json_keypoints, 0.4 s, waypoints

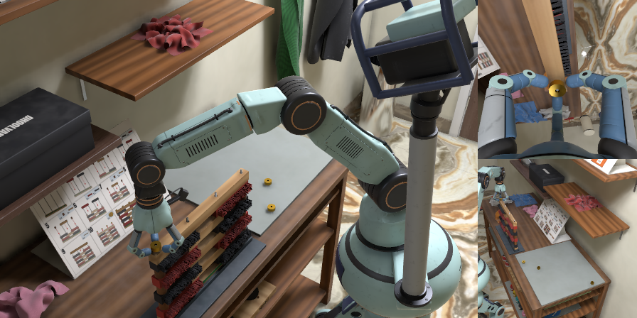R 516 260 283, 0 1 -100, -36 93 1, 31, tips 0 -24 132, 20 12 133, -20 12 133. Base. Camera 183 1177 1289, 12 -78 -61, -99 -14 -1
{"arm": {"points": [515.9, 259.2, 403.1, 524.7, 236.1, 283.0, 506.5, 283.9, 283.3], "thumb": [0.0, -23.7, 132.2], "index": [20.5, 11.7, 132.5], "middle": [-20.3, 11.6, 132.7]}, "base": [0.0, 0.0, 0.000]}

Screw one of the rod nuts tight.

{"arm": {"points": [515.6, 259.6, 403.1, 535.8, 253.6, 283.2, 495.6, 266.2, 283.1], "thumb": [0.0, -18.7, 132.2], "index": [16.5, 9.7, 132.5], "middle": [-16.3, 9.6, 132.7]}, "base": [0.0, -0.1, 0.000]}
